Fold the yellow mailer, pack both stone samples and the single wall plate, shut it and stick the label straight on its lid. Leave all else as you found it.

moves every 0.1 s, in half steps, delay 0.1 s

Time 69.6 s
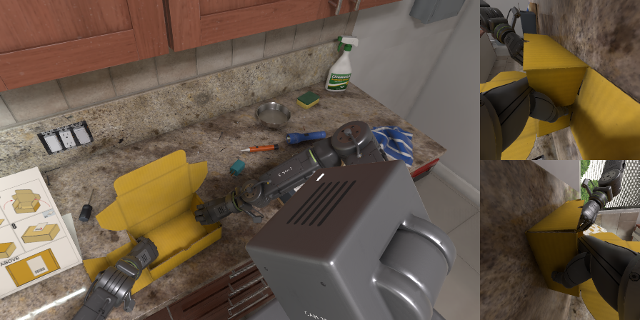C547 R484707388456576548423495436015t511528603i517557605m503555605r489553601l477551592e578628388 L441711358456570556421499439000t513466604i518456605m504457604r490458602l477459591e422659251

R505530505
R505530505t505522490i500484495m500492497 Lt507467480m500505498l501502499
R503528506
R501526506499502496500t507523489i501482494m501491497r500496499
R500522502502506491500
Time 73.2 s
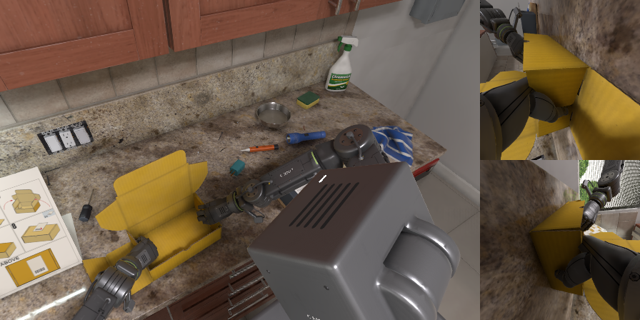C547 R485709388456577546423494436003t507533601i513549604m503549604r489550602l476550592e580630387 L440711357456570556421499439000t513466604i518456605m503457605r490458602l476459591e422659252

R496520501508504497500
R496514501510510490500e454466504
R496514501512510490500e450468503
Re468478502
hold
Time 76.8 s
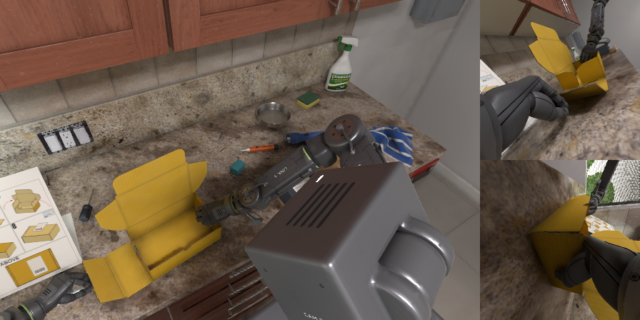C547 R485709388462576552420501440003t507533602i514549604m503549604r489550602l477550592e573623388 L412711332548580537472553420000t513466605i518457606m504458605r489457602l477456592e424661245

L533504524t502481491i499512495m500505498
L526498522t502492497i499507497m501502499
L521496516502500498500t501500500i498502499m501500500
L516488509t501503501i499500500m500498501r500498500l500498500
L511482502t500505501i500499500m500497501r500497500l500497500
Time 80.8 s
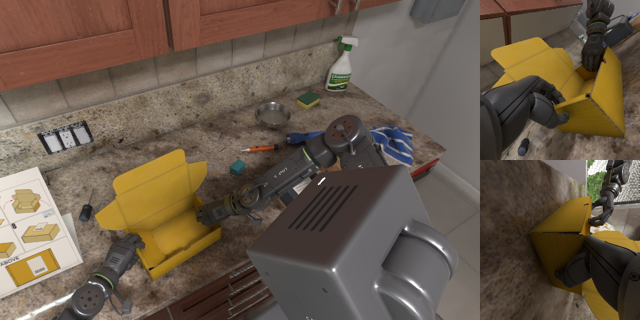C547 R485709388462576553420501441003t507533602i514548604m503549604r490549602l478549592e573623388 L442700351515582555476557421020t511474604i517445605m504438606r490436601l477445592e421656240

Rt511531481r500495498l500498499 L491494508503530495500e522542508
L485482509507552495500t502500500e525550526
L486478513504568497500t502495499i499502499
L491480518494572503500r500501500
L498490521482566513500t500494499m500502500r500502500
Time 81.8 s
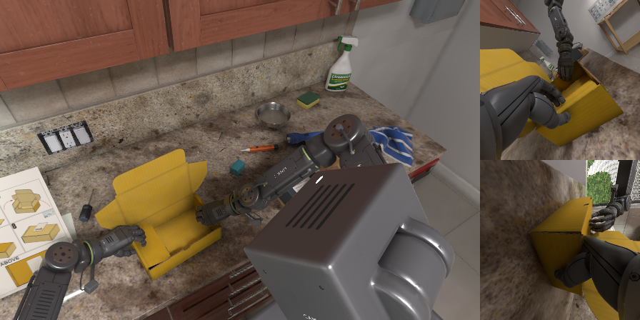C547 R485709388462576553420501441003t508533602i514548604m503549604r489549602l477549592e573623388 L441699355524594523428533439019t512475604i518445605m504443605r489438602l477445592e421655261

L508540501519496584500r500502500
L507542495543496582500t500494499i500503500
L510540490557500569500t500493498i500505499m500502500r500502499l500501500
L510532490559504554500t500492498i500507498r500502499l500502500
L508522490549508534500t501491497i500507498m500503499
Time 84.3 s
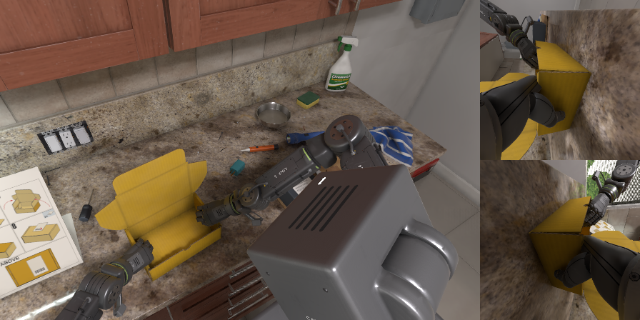C547 R485709388462576553420501441003t508533602i514548604m503549604r489549602l477549592e573624388 L440709354468576556418507443004t506468602i516453604m503451603r489449601l476450592e419654249

L505514505490488512500t511470484i500515493
L505512505490488512500
Lt511468482i495515492m500506497r501503499
Lt511467481
Lt511466480r500503499l500501500
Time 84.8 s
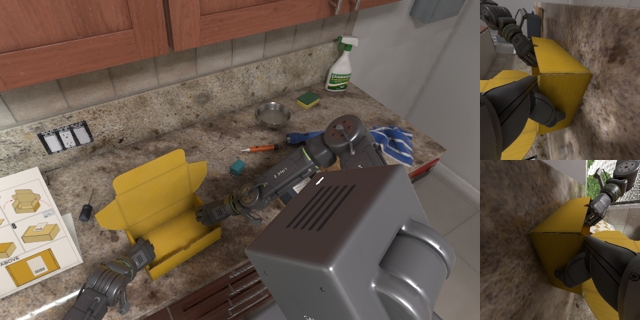C547 R485709388462576553420501441003t508533602i514548604m503549604r489549602l477549592e573623388 L440709354460576551421500438003t506469603i524454604m504452603r490451601l477451591e421658249

Lt511465479
L502514502
Rt506522490i502488495m501494498r500497499l500499500
R501504504t501505498i501497499m500499499r500499500l500499500
R500490502t500499500i500501500m500501500r500501500l500501500
R500466502t501499500i499501500m500501500r500502500l500502500
R500436500498504500500t501501500r500501500l500501500
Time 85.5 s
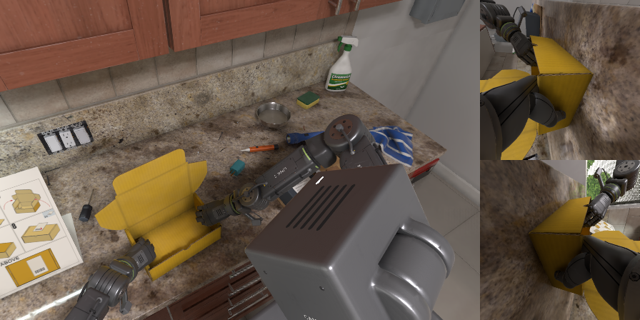C547 R485708388463577552420501441007t507530602i514550604m503550604r489550602l477549592e573622388 L440709354460576551421500438003t507469603i524454604m504452603r489452601l477451591e421658249

R499404494487516498500t500500499i500501500m500501500r500501500l500501500
R494384491477530498500t500496500i500504500m500504500r500505500l500505500
R488386488467546496500t502491501i501508501m500507500r500509500l500510500
R481394487458558495500t503492502i501506501m500505501r500506500l500508500
R478406490452566494500t503494502i502505501m500505501r500505500l500506500e462398468
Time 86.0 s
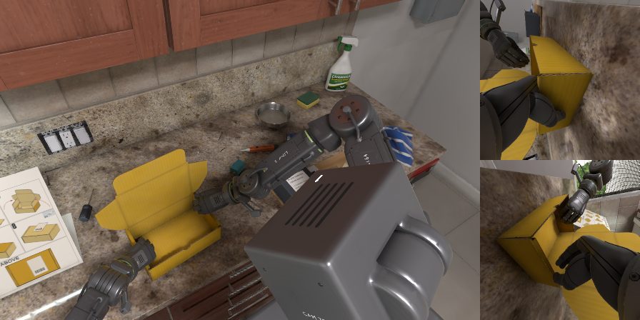C547 R484692387469581549413497451016t508526602i514554604m503554604r489555602l477555592e572607386 L440709354459576551421500438003t507469603i524454604m504452603r489452601l477451591e421658249

R478412490450568495500t503497501i503503500l500504500e470414469
R478416490450570495500e479430471
R478416490450570495500t501499500i502502500m500502500e485442474
R478416490450570495500e492456479
R476416490451570497500t500498500r500501500e500474488
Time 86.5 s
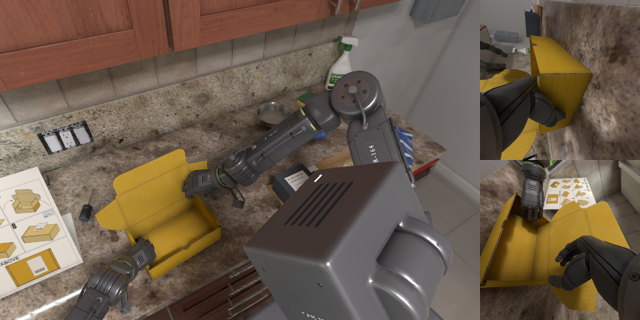C547 R480675384490595530401491495027t512519604i517559605m503560605r489560602l477562592e566590381 L440709354460576551421500438003t507469603i524454604m504452603r489452601l477451591e421658249

R470412491453572498500e502494498
R462406493459574499500i500501500m500501500l500501500e492504499
R448396495471574499500
R435390500482576499500i500501500r500501500
R423386504492576499500
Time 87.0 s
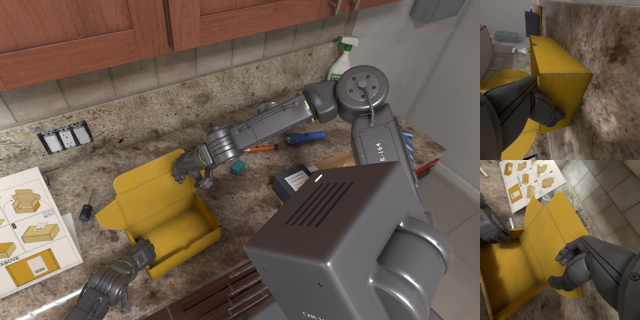C547 R474658382499600504410498544031t512518604i518561605m503561605r489561602l477563592e565587379 L440709354459576551421499438003t507469603i524454604m504452603r489452601l477451591e421658249

R417392511496570501500
R414418532500556502500
R423452549500540502500e413502467
R447494544e438518485
R471522530e464526501
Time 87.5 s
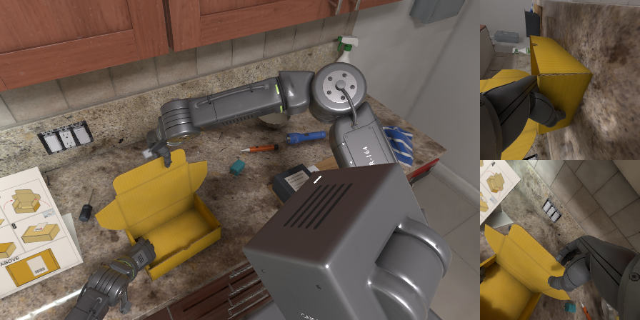C547 R458640385501600500436500577031t512518604i518561605m503561605r489562602l477563592e548581371 L440709354460576551421500438003t507469603i524454604m504452603r489452601l477451592e421658249

R490526514
hold
R501508504
hold
hold
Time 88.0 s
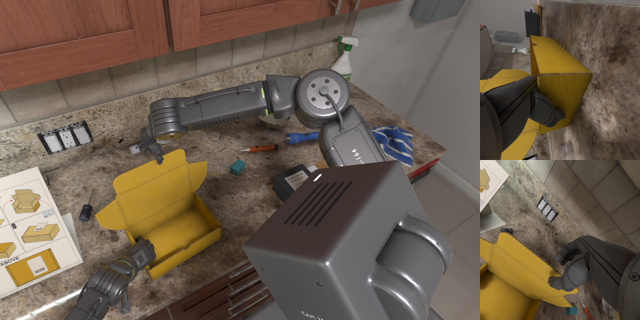C547 R455642389500600500440500580031t512518604i518561605m503561605r489562602l477563592e544584371 L440709354460576551421500438003t507469603i524454604m504452603r489452601l477451591e422658249

hold
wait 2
R505500503
R505502505
hold
hold
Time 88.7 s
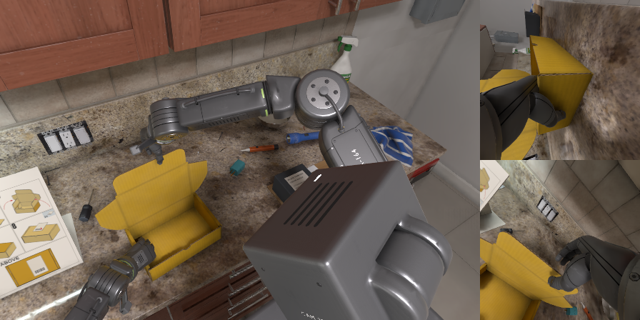C547 R455643389500600500440500580031t512518604i518561605m503561605r489562602l477563592e544585371 L440709354460576551421500438003t507469603i524454604m504452603r489452601l477451591e421658249

hold
R502504502m500499500
R503526504500500502500t501501500r501497500l500498500
R503554506503502504500t501507499i500497499m500498499r501494500l500494500e497538519
R501576506505502505500t500504500i500496500m500495500r500496500l500495500e494548521
R499584506509500506500t500506500i500494500m500492500r500495500l500495500e494556523
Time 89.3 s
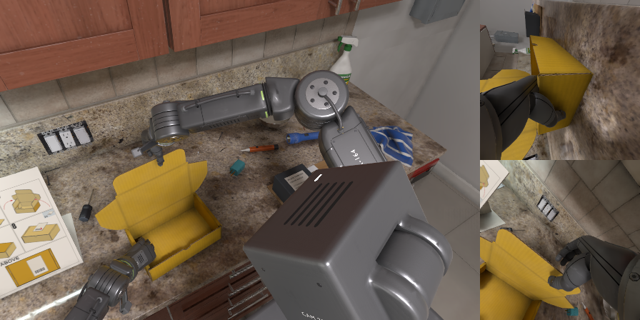C547 R455647390499600501440499580026t513521604i518560605m503560605r490558602l477560592e544588373 L440709354460576551421500438003t507469603i524454604m504452603r489452601l477451591e421658249

R499578506509500506500t500503501i500493501r500498500e493550520
R499568504512500508500t500504500i500499500m500500499r500496500l500497500e492540514
R501550504512500510500t500499500i500499500m500498500r500498500
R502534502514500512500t500504500i500496500m500496500r500495500l500496500
R501518504517500513500t500505499i500496500m500499500
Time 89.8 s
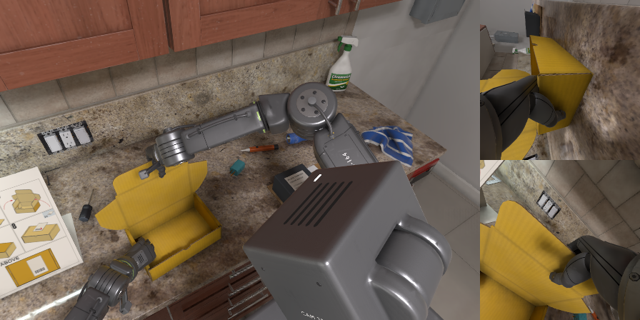C547 R454661391494600508441490580017t513525604i518554605m503553605r490553602l477555592e543595376 L440709354460576551421500438003t507469603i524454604m504452603r489452601l477451591e421658249

R498508509521500516500t501512496i499494498m500499499r500496500l500496500
R489506516524498518500t502516494i499493497m501498498e499520506
R484506525526498520500e500536512
R481508530533494523500t501514495i500496499m500497499r500498500l500498500
R479510532537492526500
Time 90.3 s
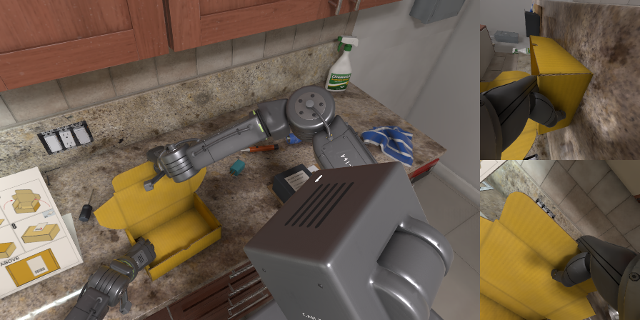C547 R452662393484596522442473577004t513531603i517545603m504550603r490549602l477550592e543599377 L440709354460576551421500438003t507469603i524454604m504452603r489452601l477451591e421658249

R481512530542490527500
R485512527543490527500t501510497l500499500
R487512521543492527500t500503499i500499499l500501500
R493512516541492525500t500499500i500500499m500501500r500501500e491540504
R496516511535494522500t500498500i500500499m500502500r500502500l500502500e495542505
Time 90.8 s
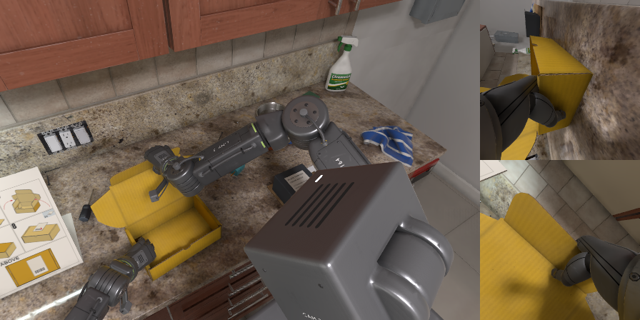C547 R448663398468584544444446563004t513531603i517547603m503548603r490547602l477549592e542607379 L440709354460576551421500438003t507469603i524454604m504452603r489452601l477451592e421658249

R500520510528494517500t500498500i500501500m500503500r500503500l500502500e495544505
R498524513523496512500t500497500i500501500m500504500r500504500l500503500e499546506
R495528515518496509500t500492501i500505501m500507501r500508500l500505500e497548505
R496530513t499482502i500514501m500513502r500513500l499515500e494546503
R498532511t500474501i500523500m500517501r500517500l500520499e494538501
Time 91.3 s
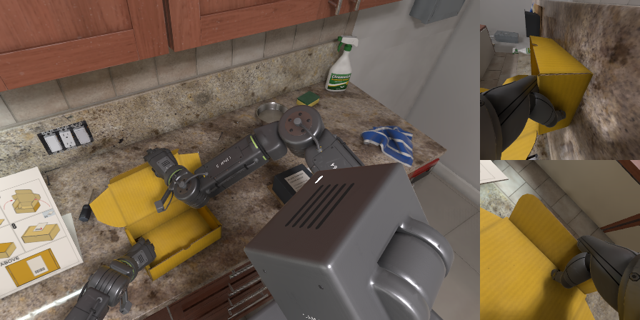C547 R447665400458572555448431550015t513526603i517553604m503555604r490554602l476555592e542614380 L440709354460576551421500438003t507469603i524454604m504452603r489452601l477451592e421658249

R496536513507500505500t500478501i500529499m500518501r500519500l502527495
R494540513507500507500t500482500i500529497m500519501r500516501l503523492e492548499
R499540508509500506500t500485500i500528494m500519501r500519500l502522487e496554499
R508536499510500508500t500488499i500520494m500515500l502515488e507556503
R513534494512502508500i500511494l501512490e506552501
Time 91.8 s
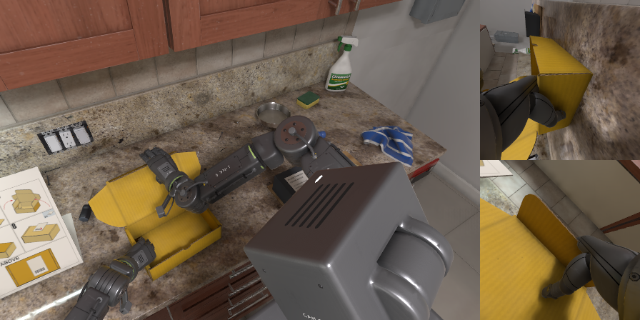C547 R446671402456568558450427547081t513494604i517597601m503584606r490583603l478592582e541622380 L440709354460576551421500438003t507469603i524454604m504452603r489452601l477451592e422658249

R515534491512502508500i500502498r500505499l501501500e508552501
R511526496i500498500l500493507
Ri500497501l500490508
Ri501497501l500493505
Ri501497501l500496503
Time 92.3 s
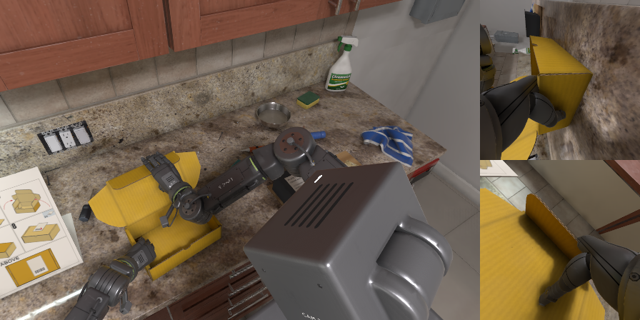C547 R447676400453563562453423543081t513489603i517596601m503590605r490590602l476590584e542628380 L440709354460576551421500438003t507469603i524454604m504452603r489452601l477451592e421658249

Ri501498501l500497502
Ri500498501l500499501
R506498501i500498501
R516476489493496495500i500497501
R530446474486490488500i500497501
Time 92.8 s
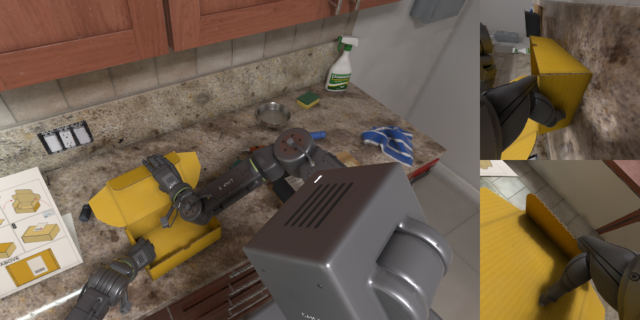C547 R448676400453563562453423543081t513490603i518592603m503590605r490590602l476588586e543628380 L440709354460576551421500438003t507469603i524454604m504452603r489452601l477451592e421658249

R551412458474480482500i500497501e577406531
R573386446465472478500t500501500i500497501m500499500r500499500l500499501e605378530
R599378443458466473500e638364523
R622384443456464469500t500502501i500497501m500497500r500497500l500498501e660362507
R644406451454470462500i500499501e669370489
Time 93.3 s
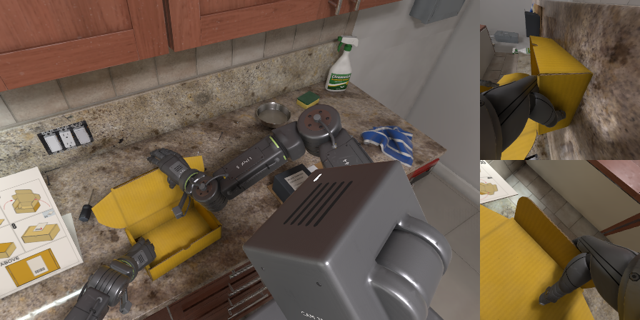C547 R457661392454576546440436547081t513491603i518588605m503589605r490589602l476587586e556612385 L440709354460576551421500438003t507469602i524454604m504452603r489452601l477451592e421658249

R658436465456480457500t500501500i500501500m500499500r500499500l500500501e661382471 Lt508473487i493514494m500505498
R661482491455502455500i500501500 L502510500t503490497i497504499m500502500r500501500
R657524516455526455500t500498500i500502500m500502500r500502500l500501499e612466478 L500504500t500501500i500499500m500499500r500499500l500499500
R647562538458546457500e584510491 L500496500m500498500r500498500l500498500
R644582553460556459500i500501500m500501500e571542501 L500486500t501501500i501498500m500498500r500497500l500497500
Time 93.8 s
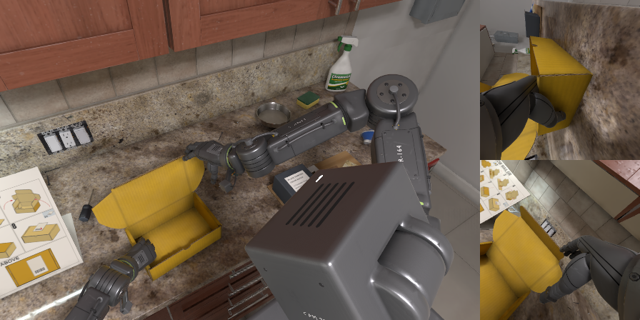C547 R486652387473595518424468556081t513492604i518587605m503588605r490588602l477585587e585593382 L441709354460576551421499438006t506471603i524453604m504452603r489451601l477451591e421658249

R646584563467552463500t500499500i500502499m500501500r500501500l499503498e579558500 L500484500t501501500i501498500m500497500r500497500l500497500
R653576568474544470500e598570492 Lt502506500i501494500m500493501r500494500l500492500
R660562572484530481500e624584475 L502492498t505510501i496489501m500490502r500492501l500491500
R664550576e638584454 Lt505508501i495491501m500493501r500493501l500492500
R667542579497510494500l500503498 Li494495501
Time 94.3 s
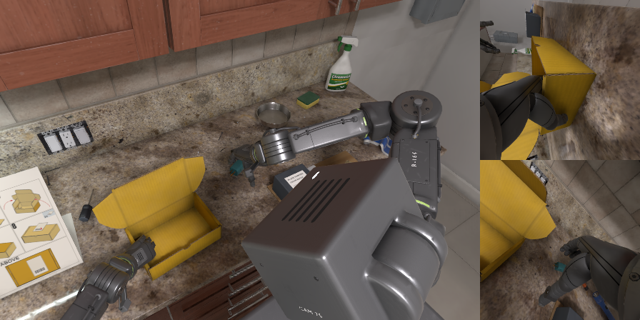C547 R517667400498600501442498582081t513489603i518589604m503589605r490590602l477585587e608607379 L440707354460577550421499439023t510479604i523443605m504442605r489443602l477442592e421657249

R665538580 Lm499499500
R663536580500504498500 Li498500500
R663536580500504498500 Li499500500
R661536580500504498500 Li499500500
R661536580500504500500
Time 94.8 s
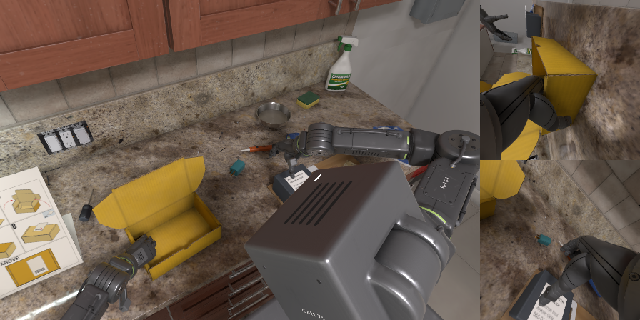C547 R545674414500600500445500583081t513489603i518589604m503589605r490590602l477585587e628618367 L441707354460577550421499439028t512482604i518441605m503441605r489440602l477439592e421657249

R656548577
R647566571502504500500
R616600556e510504488
R584628539
R551628523
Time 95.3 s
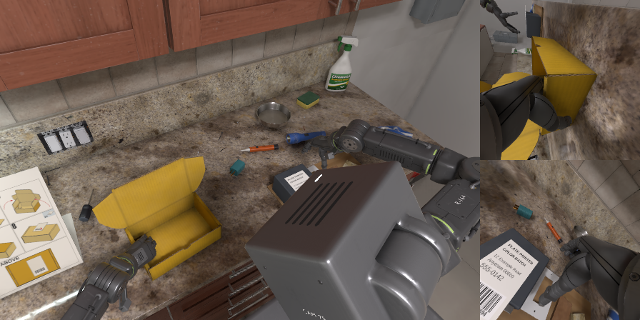C547 R573685429499600499447500585081t513489603i518589604m503589605r490590602l477585587e637625356 L441707354460577550421499438028t512482604i518440605m503441605r489440602l477439592e421657249

R528606511
R513568504
R506534499
hold
hold
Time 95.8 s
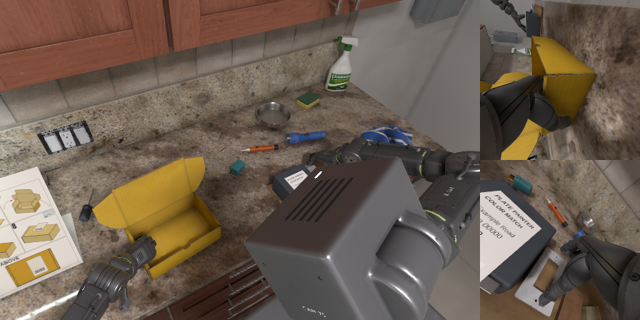C547 R580703432500600500447500585081t513489603i518589604m503589605r490590602l477585587e634624361 L441707354460577550421499438028t512482604i518440605m503441605r489440602l477439592e421657249

hold
hold
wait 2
R499498494
R497496492
hold
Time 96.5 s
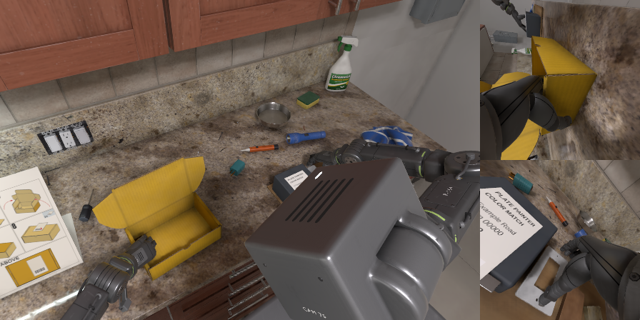C547 R580704432500600500447500585081t513489603i518589604m503589605r490590602l477585587e634624361 L441707354460577550421499438028t512482604i518440605m503441605r489440602l477439592e421657249

hold
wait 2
Rt500499500i500501500
Rt500494498i500507497m500504498r500502500
Rt498487493i500514492m500511494r500508496l499507496
Rt499483489i500516489m500517489r500511493l498511493
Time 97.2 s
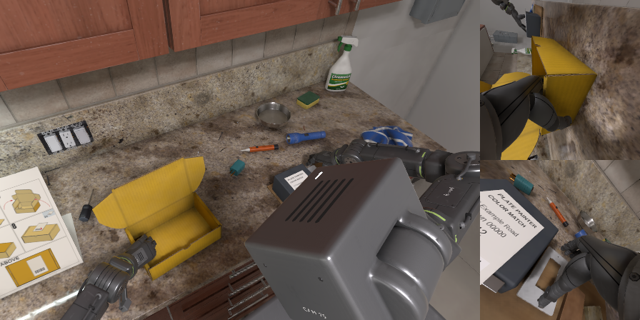C547 R580704432500600500447500585081t513486602i518593603m503592604r490591602l477585587e634624361 L441707354460577550421499438028t512482604i518440605m503441605r489440602l477439592e421657249

Rt500485488i500515488m500516488r500517488l498516487
Ri500510491l498514486
Ri500505494m500505496r500508493
Rm500502498r500504497l499505494
Ri500501499r500502498
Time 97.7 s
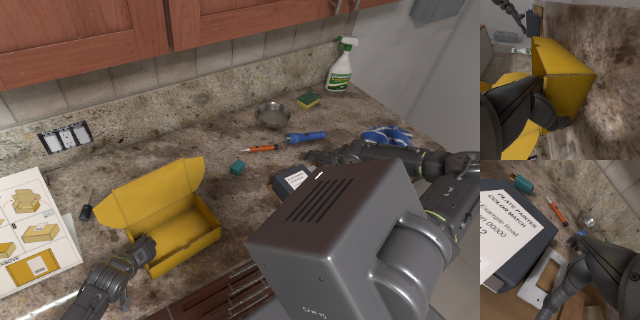C547 R580704432500600500447500585081t513469589i518610590m503610591r489609589l475603573e634624361 L441707354460577550421499438028t512482604i518440605m503441605r489440602l477439592e421657249

R500510498i500499500m501500500r500501500l499502498
R500534498
R500550498r500499500e478508522
R500552498t500501500e478510522
R499542496e481512516
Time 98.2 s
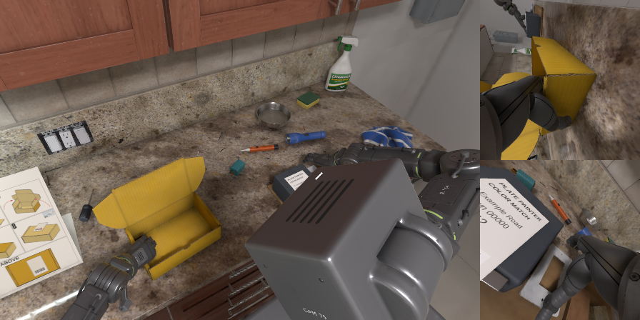C547 R580709432500600500447500585081t513469589i518609590m504610591r489610588l474605570e632624363 L441707354460577550421499438028t512482604i518440605m503441605r489440602l477439592e421657249

R499526496m499500500
R501516496
hold
hold
hold
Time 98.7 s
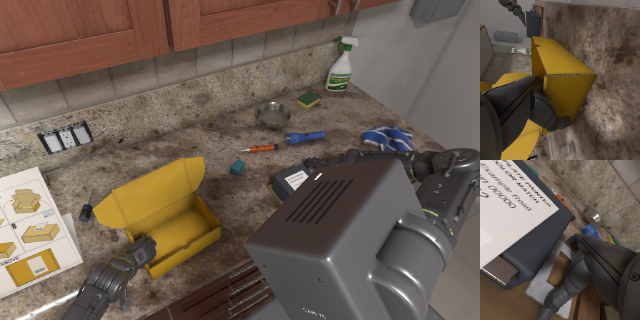C547 R580714432500600500447500585081t513470589i518609590m503610591r489610588l474605570e630626365 L441707354460577550421499438028t512482604i518440605m503441605r489440602l477439592e421657249

Rt500505505i500496504m500495504r500496504l502495505
Rt500510509i500490509m500489509r500490508l502491510
Rt500510509i500489509m500488509r500489509l502491509
Ri500492505m500490507r500490507l501492507
Rt500497498i500499500m500495502r500501499
Rt500500498i500493503m501498500r500498501l500496503
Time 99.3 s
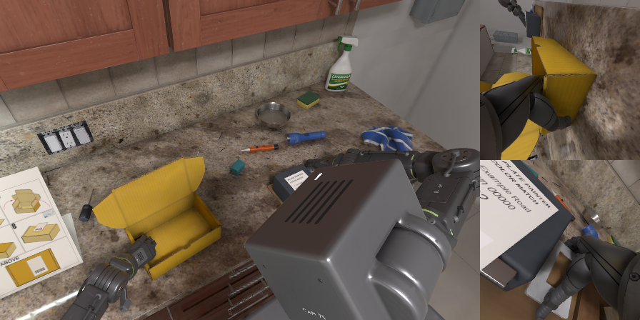C547 R580713432499600501447499585081t513475596i518602597m503602599r489601596l476595581e630626365 L440707354460577550421499438028t512482604i518440605m503441605r489440602l477439592e421657249

Rt499502499r500499500
Rt500505503i500493504m500497501
R499498496t500506503i500495502l500499501
R499494496t500505503
R500480498i500494503m500497501l500499501
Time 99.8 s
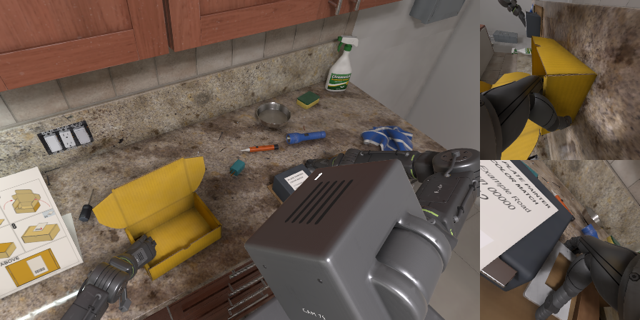C547 R580713432499600501447499585081t513476596i518600598m503601599r489600596l476591584e630626365 L440707354460577550421499438028t512482604i518440605m503441605r489440602l477439592e421657249

R500460498t498501501i500491505m500496502r500497501
R502432498t498502501
R501404496t500505503i500492504m500494503r500499500
R501404496t501507503i500495502m500494503r500501500l500503498
R499430496t501498499i500502499m500499501r500500501
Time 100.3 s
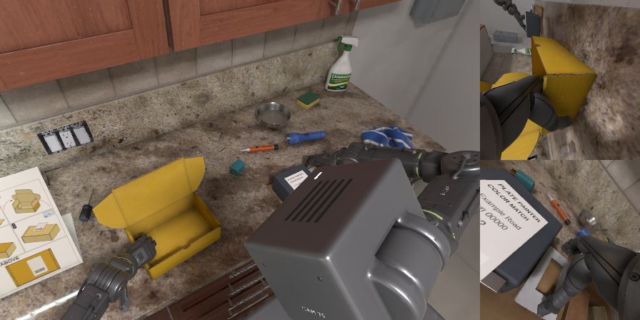C547 R580705432500600500447500585081t512480598i518592602m503597601r489598596l476590584e634625361 L441707354460577550421499439028t512482604i518440605m503441605r489440602l477439592e421657249

Rt500501501r500497503
Rt500504502i500501500m500499500r500496503
Rt500502501i500502499m501500500
Rt500501500i500499500m500499500
Rt500500501i500499501m500500501r500498501l500498502
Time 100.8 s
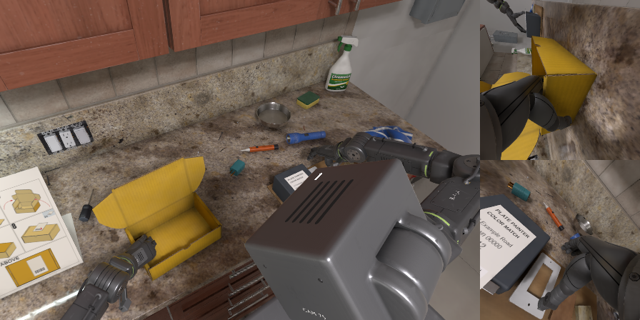C547 R580697432500600500447500585081t513485601i518593602m503594603r489596599l476593582e636624358 L440707354460577550421499438028t512482604i518440605m503441605r489440602l477439592e421657249

R510500500500502500500t500503502i500496502m500496502r500494503l500495504
R525504504500504500500t500505503i500495503m500496503
R547510510500506500500i500498501m500499500
R564516515500510500500t500509503i500496502m500499500
R579518518500512500500t500501500i499500500m500499500
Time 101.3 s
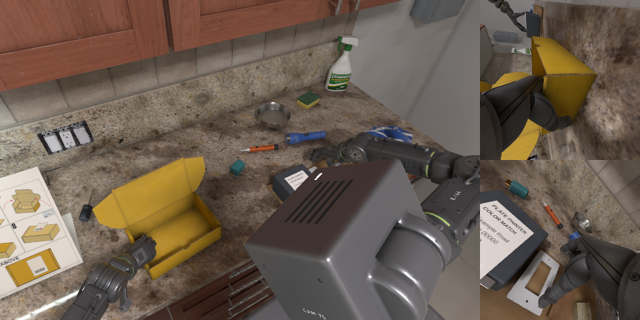C547 R583697432500600500448500586081t513488603i518589604m503591605r489590602l476587586e637624357 L440707354460577550421499438028t512482604i518440605m503441605r489440602l477439592e421657249

R583520519500512500500t500506502i500498501m500497501
R575516519502510500500t500498500i500501500m500498501
R559512514502508498500
R538506509
R521502504
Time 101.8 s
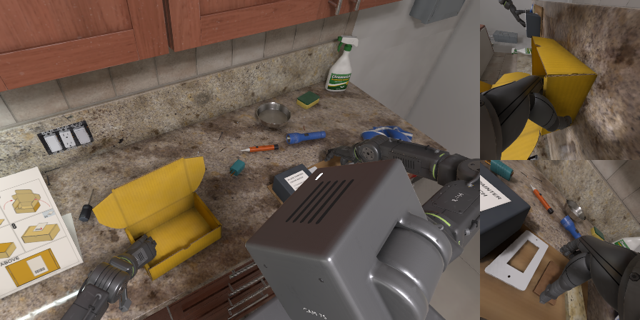C547 R598701437500600500455500589081t513491604i517588605m503589605r489590602l476586587e638624356 L441707354460577550421499438028t512482604i518440605m503441605r489440602l477439592e421657249

R508500501500502500500
hold
hold
hold
R500522498
R500544498
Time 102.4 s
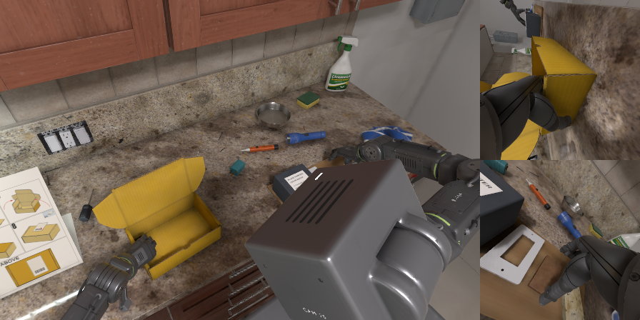C547 R600702437500600500456500590081t513490603i517588605m503589605r489590602l476586587e638624356 L441707354460577550421499438028t512482604i518440605m503441605r489440602l477439592e421657249

R500554498
R500550498
R500534498
R500522498
hold
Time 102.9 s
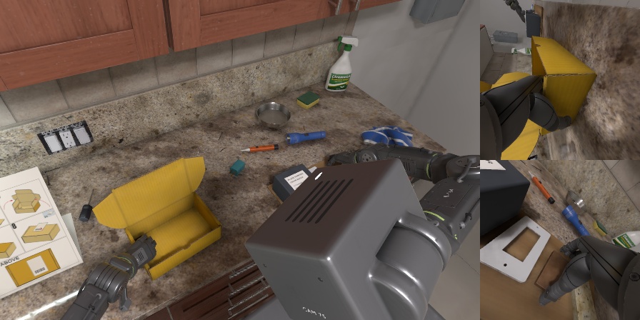C547 R599710437500600500456500590081t513490603i517588605m503589605r489590602l476586587e635625360 L441707354460577550421499438028t512482604i518440605m503441605r489440602l477439592e421657249

hold
hold
Rt500501500i500497500m500497500r500498500l500497501
Rt500507501i500492501m500491500r500492500l500493503
Rt500508501i500489500m500487500r500489500l500495502
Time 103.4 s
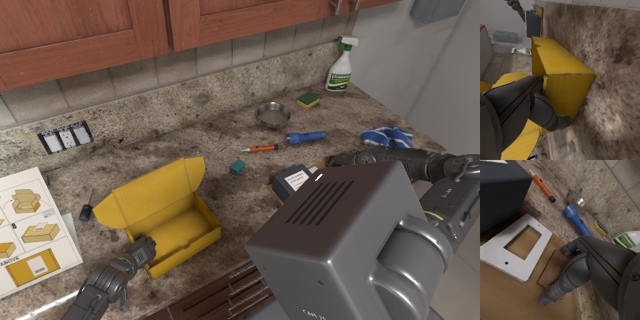C547 R599711437500600501456499590081t513491604i517586605m503588605r489589602l477585587e634625360 L440707354460577550421499438028t512482604i518440605m503441605r489440602l477439592e421657249

R501500496t500507501i500495500r500489500l500496502
Rt500501500i500507498m500494500r500496500
Rt500506501i500502500m500499501r500501500
Rt500517502i500494501m500496501r500499500
Rt500528501i500486502m500492501r500497500
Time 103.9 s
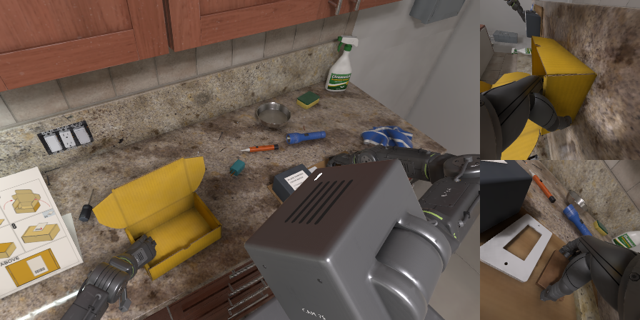C547 R599711437500600501456499590073t513497604i517583606m503581605r489580602l477577591e634625360 L441707354460577550421499438028t512482604i518440605m503441605r489440602l477439592e421657249

Rt500529499i500486501m500489500r500495500
R500496498
R500490498r501494500
R502470498
R501446496
